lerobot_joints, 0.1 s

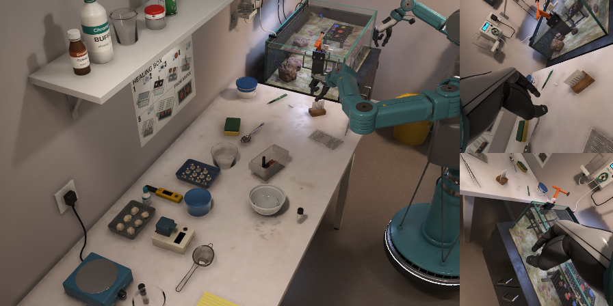R joints 71 54 -36 81 82 -81 -27, 598 -362 169, -2 -2 -100, 74 67 -3, 4, tips 15 33 124, 16 61 125, 7 43 74. L joints 94 54 -83 109 48 -56 33, 619 220 157, 28 13 -95, -86 47 -19, 13, tips 15 -27 124, 15 -66 125, 7 -44 74. Torso joints 211. Base. Camera -218 1808 1288, 49 -60 -63, -78 -63 -2
{"right_j1.pos": 71.5, "right_j2.pos": 53.6, "right_j3.pos": -36.2, "right_j4.pos": 80.6, "right_j5.pos": 82.1, "right_j6.pos": -81.4, "right_j7.pos": -26.9, "right_grip.pos": 5, "right_thumb_x.pos": 15.1, "right_thumb_y.pos": 32.9, "right_thumb_z.pos": 124.3, "right_index_x.pos": 15.6, "right_index_y.pos": 61.1, "right_index_z.pos": 125.2, "right_middle_x.pos": 6.6, "right_middle_y.pos": 43.3, "right_middle_z.pos": 74.3, "left_j1.pos": 93.7, "left_j2.pos": 53.8, "left_j3.pos": -83.0, "left_j4.pos": 108.7, "left_j5.pos": 48.0, "left_j6.pos": -55.8, "left_j7.pos": 33.4, "left_grip.pos": 14, "left_thumb_x.pos": 15.1, "left_thumb_y.pos": -26.9, "left_thumb_z.pos": 124.3, "left_index_x.pos": 15.4, "left_index_y.pos": -66.4, "left_index_z.pos": 125.4, "left_middle_x.pos": 6.6, "left_middle_y.pos": -44.0, "left_middle_z.pos": 74.3, "t1.pos": 210.8, "forward.pos": 0.0, "left.pos": 0.0, "turn_left.pos": 0.0}

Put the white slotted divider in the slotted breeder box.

{"right_j1.pos": 65.9, "right_j2.pos": 56.6, "right_j3.pos": -32.3, "right_j4.pos": 86.7, "right_j5.pos": 82.1, "right_j6.pos": -72.6, "right_j7.pos": -20.6, "right_grip.pos": 5, "right_thumb_x.pos": 15.1, "right_thumb_y.pos": 33.2, "right_thumb_z.pos": 124.4, "right_index_x.pos": 15.5, "right_index_y.pos": 61.2, "right_index_z.pos": 125.2, "right_middle_x.pos": 6.6, "right_middle_y.pos": 43.1, "right_middle_z.pos": 73.7, "left_j1.pos": 94.9, "left_j2.pos": 42.2, "left_j3.pos": -86.1, "left_j4.pos": 104.3, "left_j5.pos": 43.5, "left_j6.pos": -63.5, "left_j7.pos": 34.1, "left_grip.pos": 13, "left_thumb_x.pos": 15.3, "left_thumb_y.pos": -26.8, "left_thumb_z.pos": 124.2, "left_index_x.pos": 15.3, "left_index_y.pos": -66.7, "left_index_z.pos": 125.4, "left_middle_x.pos": 6.5, "left_middle_y.pos": -43.9, "left_middle_z.pos": 74.2, "t1.pos": 210.3, "forward.pos": 0.0, "left.pos": 0.0, "turn_left.pos": 0.0}
